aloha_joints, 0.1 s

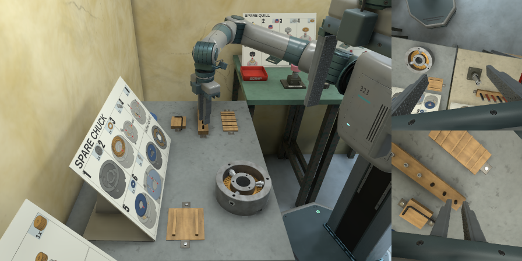R joints 105 59 -97 113 -81 92 -138, 541 -338 64, 0 0 -100, -21 98 0, 22. L joints 145 32 -110 83 133 -107 49, 527 220 414, 0 0 -100, 0 100 0, 128. Torso joints 596. Base. Camera 846 473 648, -25 -76 -59, -95 32 0
[2.523, 0.565, -1.917, 1.446, 2.327, -1.872, 0.858, 1.00, 1.824, 1.029, -1.699, 1.971, -1.417, 1.598, -2.413, 0.18, 0.596, 0.000, 0.000, 0.000]

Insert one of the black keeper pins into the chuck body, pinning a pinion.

[2.523, 0.565, -1.917, 1.446, 2.327, -1.872, 0.858, 1.00, 1.818, 1.029, -1.701, 1.970, -1.423, 1.593, -2.415, 0.18, 0.596, 0.000, 0.000, 0.000]
